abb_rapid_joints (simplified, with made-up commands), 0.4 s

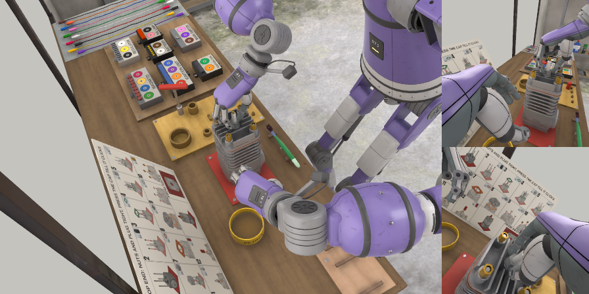R joints 121 24 -105 121 51 -82 103, 464 3 218, 5 1 -100, 100 0 5, 17, tips 8 29 123, 22 60 126, 3 63 126, -10 41 58. L joints 77 54 -55 82 123 -71 -27, 488 179 213, -40 -48 -78, -64 76 -13, 49, tips 15 -15 124, 24 -78 126, 6 -79 125, -10 -41 66. Torso joints 464. Base. Camera 678 537 891, -18 -57 -80, -89 44 -11
T_ROB_R: MoveAbsJ [120.7,24.3,-105.1,120.8,51.2,-82.3,103.0], v10, fine, tool0;
T_ROB_R: g_MoveTo 17.4;
T_ROB_R: Set_thumb [7.7,29.3,123.3];
T_ROB_R: Set_index [21.6,60.4,125.5];
T_ROB_R: Set_middle [3.4,63.0,125.9];
T_ROB_R: Set_ring [-10.0,40.8,58.0];
T_ROB_L: MoveAbsJ [77.4,54.4,-54.8,81.6,123.5,-70.7,-26.9], v10, fine, tool0;
T_ROB_L: g_MoveTo 48.9;
T_ROB_L: Set_thumb [15.3,-14.7,124.3];
T_ROB_L: Set_index [23.9,-78.4,125.7];
T_ROB_L: Set_middle [6.4,-78.9,125.5];
T_ROB_L: Set_ring [-10.2,-40.6,65.9];
Set_torso [464.3];
Set_base [0.0,0.0,0.0];

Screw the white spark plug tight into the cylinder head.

T_ROB_R: MoveAbsJ [120.8,24.6,-105.2,120.9,51.2,-82.2,102.6], v20, fine, tool0;
T_ROB_R: g_MoveTo 31.5;
T_ROB_R: Set_thumb [13.8,23.6,124.8];
T_ROB_R: Set_index [22.9,70.6,125.1];
T_ROB_R: Set_middle [5.4,69.0,125.8];
T_ROB_R: Set_ring [-10.0,39.8,64.2];
T_ROB_L: MoveAbsJ [77.4,54.4,-54.8,81.5,123.5,-70.7,-27.0], v10, fine, tool0;
T_ROB_L: g_MoveTo 48.8;
T_ROB_L: Set_thumb [15.3,-14.2,124.3];
T_ROB_L: Set_middle [6.4,-78.9,125.6];
T_ROB_L: Set_ring [-10.2,-40.8,65.3];
Set_base [-0.2,-0.2,0.0];
